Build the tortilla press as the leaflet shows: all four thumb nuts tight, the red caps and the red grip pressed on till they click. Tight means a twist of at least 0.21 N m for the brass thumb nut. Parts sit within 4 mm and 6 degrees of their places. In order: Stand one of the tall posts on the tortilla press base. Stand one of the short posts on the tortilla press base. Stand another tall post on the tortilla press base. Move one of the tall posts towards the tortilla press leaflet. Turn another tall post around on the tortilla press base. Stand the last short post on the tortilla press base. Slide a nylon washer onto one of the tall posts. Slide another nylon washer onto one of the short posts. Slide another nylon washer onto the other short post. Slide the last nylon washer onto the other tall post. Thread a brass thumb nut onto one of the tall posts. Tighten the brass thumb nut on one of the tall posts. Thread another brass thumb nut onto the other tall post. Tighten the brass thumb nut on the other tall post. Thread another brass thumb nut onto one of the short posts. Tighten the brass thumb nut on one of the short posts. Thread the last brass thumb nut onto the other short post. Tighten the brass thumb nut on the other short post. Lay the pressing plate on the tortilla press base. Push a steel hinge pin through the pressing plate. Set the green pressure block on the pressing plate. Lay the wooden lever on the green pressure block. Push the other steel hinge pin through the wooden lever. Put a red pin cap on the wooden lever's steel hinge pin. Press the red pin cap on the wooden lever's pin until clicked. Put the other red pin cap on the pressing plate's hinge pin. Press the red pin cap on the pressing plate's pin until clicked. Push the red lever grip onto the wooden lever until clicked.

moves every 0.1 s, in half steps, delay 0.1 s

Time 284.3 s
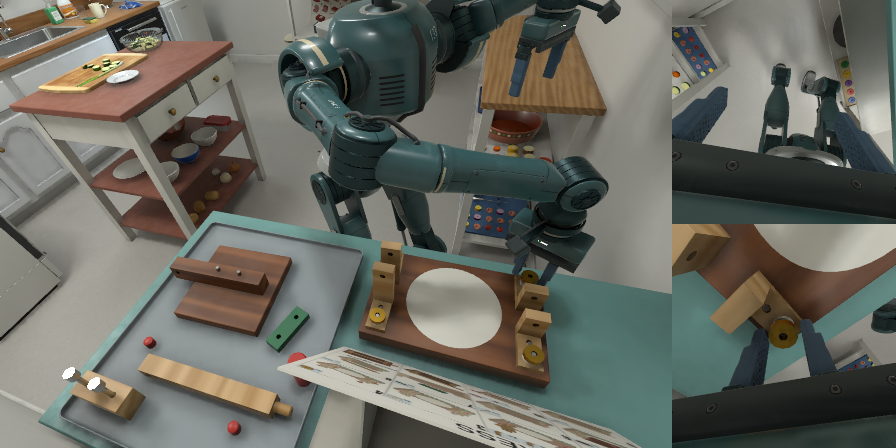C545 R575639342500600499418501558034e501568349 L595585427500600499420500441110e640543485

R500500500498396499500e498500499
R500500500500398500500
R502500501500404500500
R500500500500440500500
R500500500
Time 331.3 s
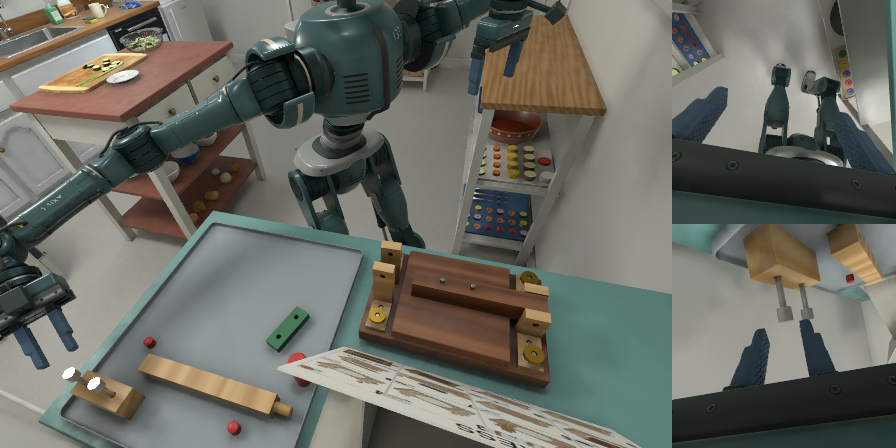C545 R376628306556551435575501566033e385592406 L576585433500600499419500441110e621544491

R528522471
R520518477
R511512487
R505504494
hold
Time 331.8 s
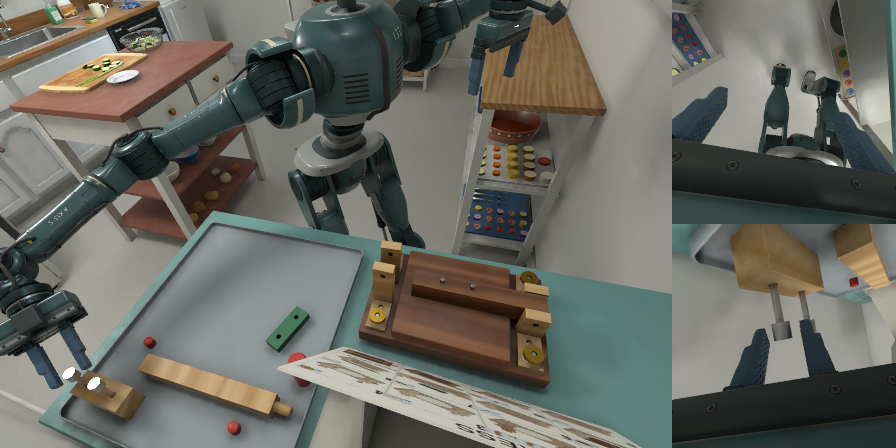C545 R380631302557551435575501566033e387593402 L576585433500600499419500441110e621544491

hold
R499500502500498500467
hold
hold
hold
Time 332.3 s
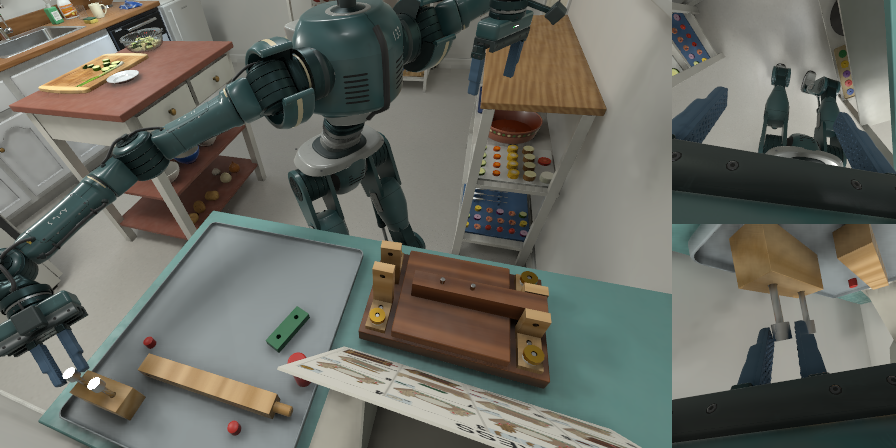C545 R380631302557551435574501567017e387592401 L576585433500600499419500441110e621544491

hold
hold
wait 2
R500478500
R500456500
R502438501
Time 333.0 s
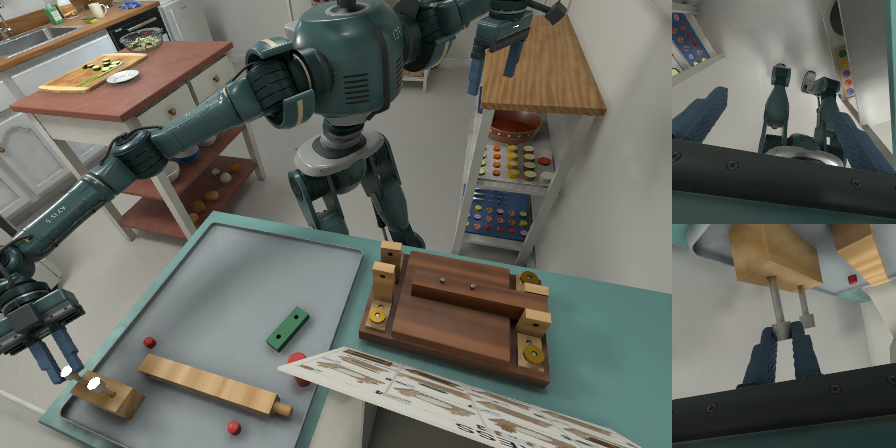C545 R380627302557551435575501567017e386591402 L576585433500600499419500441110e621544491

R502426501
R504416502
R514416503502496501500e496478504
R551442510508486506500e496486503
R590474516512476512500
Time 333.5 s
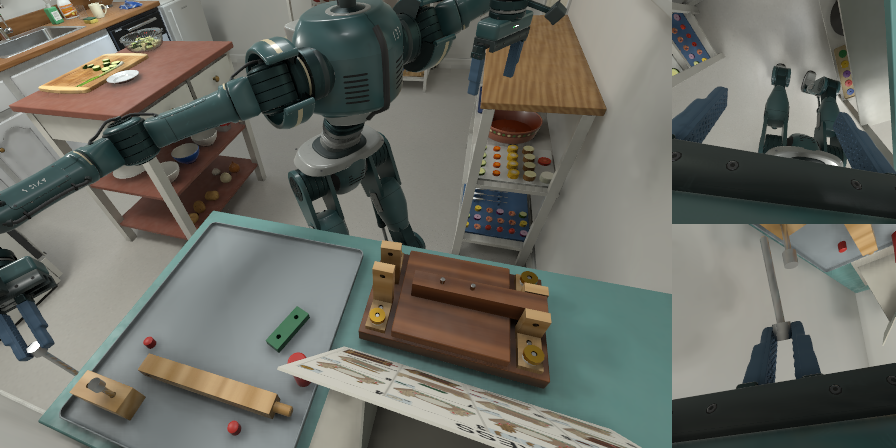C545 R385607303558554440571501570017e384584404 L576585433500600499419500441110e621544491

R607494519513472515500
R607500522514470516500
R607504522514470518500
R607504522512470517500
R607504523512470517500e508490475
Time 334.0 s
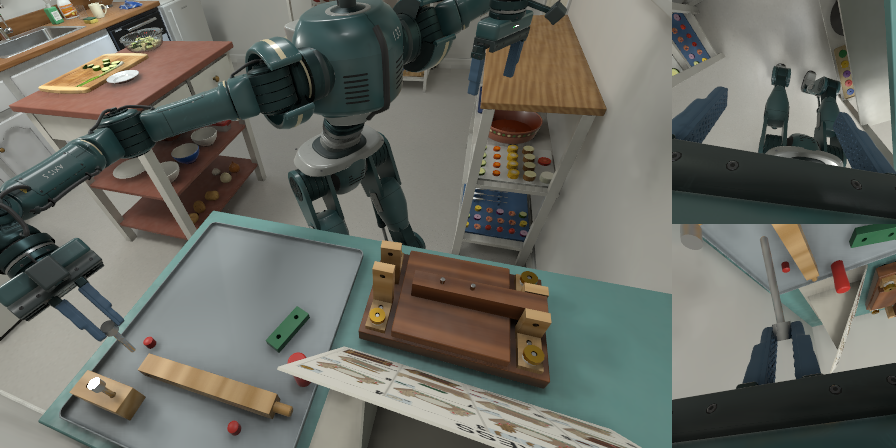C545 R414607309561570464550502587017e384580403 L576585433500600499419500441110e621544491

R605504523511470519500e511494468
R604504520508470520500
R604504520507470521500
R603502522507470521500
R601502521505470521500
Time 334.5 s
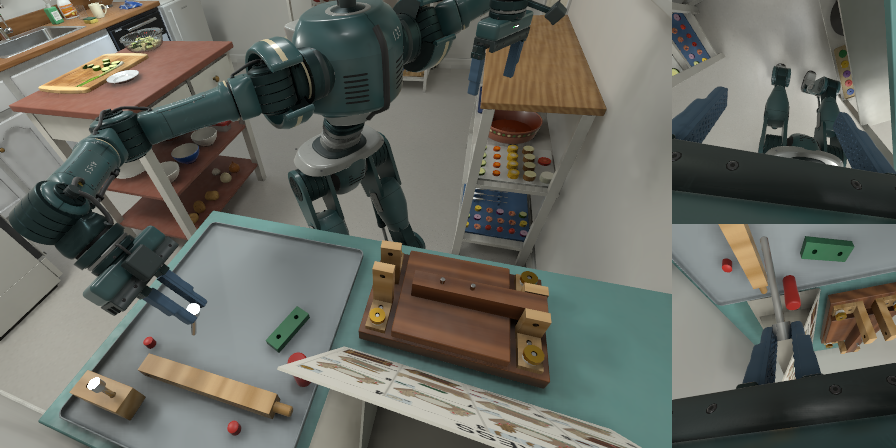C545 R443608315553584486523501597017e389576392 L576585433500600499419500441110e621544491

R602502519505472522500
R602502519503472521500
R602502519501470521500
R599502520501470521500
R599502520500472522500
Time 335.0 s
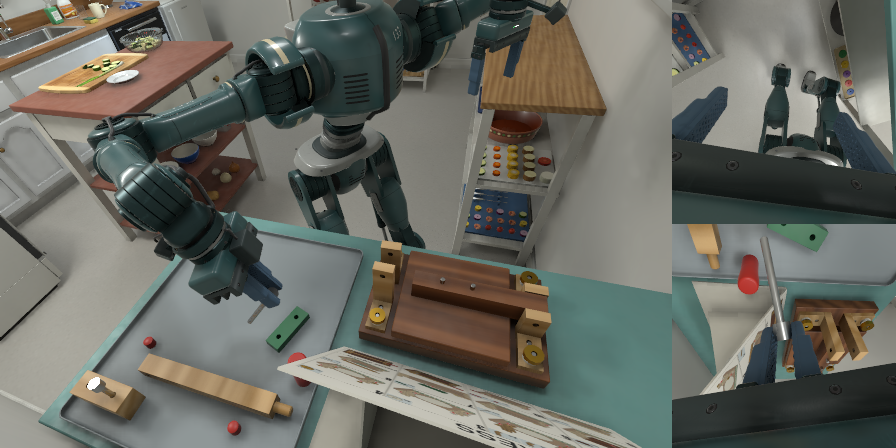C545 R471608321536593501495501600017e402573375 L576585433500600499419500441110e621544491

R599502522498472521500e571482437
R597500525497470521500e576478441
R595500529494470522500
R595500533494470522500
R594502535492472521500
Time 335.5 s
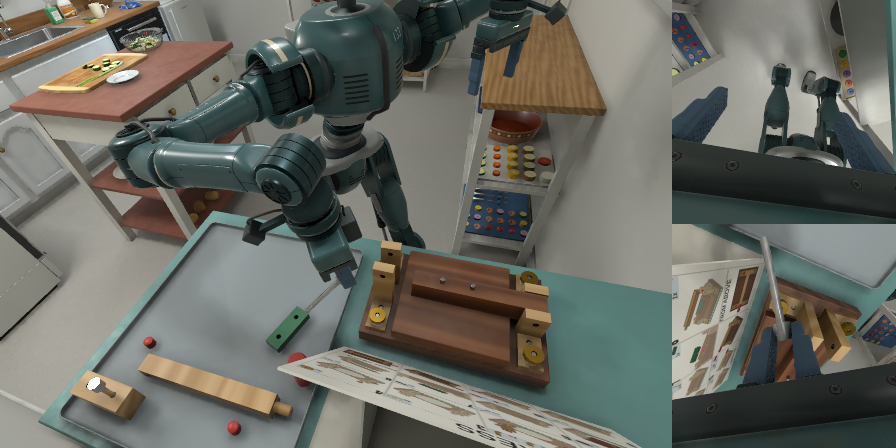C545 R498609328515599504467501594017e423568359 L576585433500600499419500441110e621544491

R594502535490472520500
R593500537490470520500
R594498535490470520500e609472478
R595500533489472517500
R594500535488472516500
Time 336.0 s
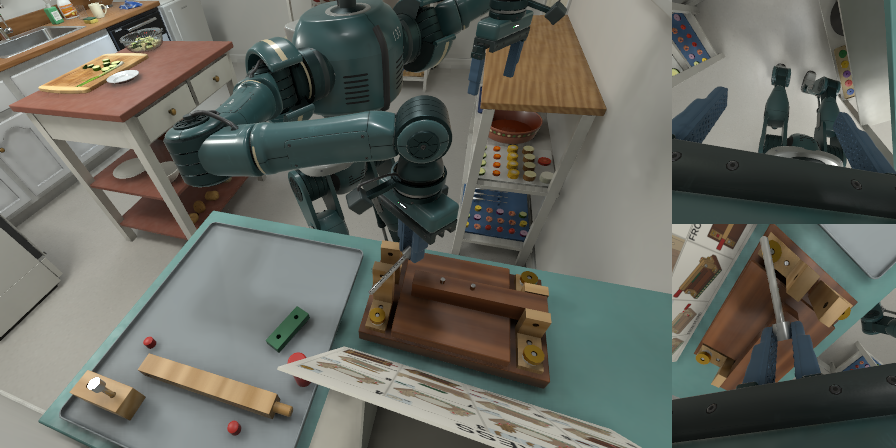C545 R524609338496600496442501582017e452562352 L576585433500600499419500441110e621544491

R594500535485470517500
R595498533483470516500
R595498533484472514500
R596498532484472514500
R598498532482470514500
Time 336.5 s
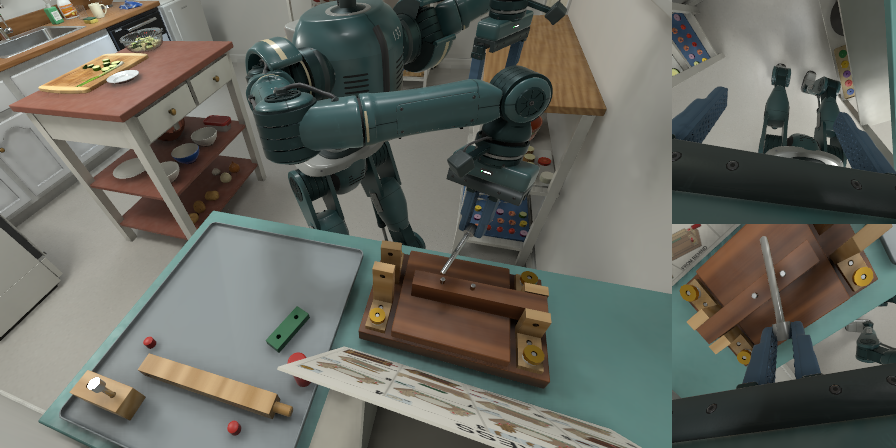C545 R550609348484596479422500563017e484558357 L576585433500600499419500441110e621544491

R599498533481470511500
R599500531481470511500
R597506530479472510500
R593520528480472508500
R578548523484476505500
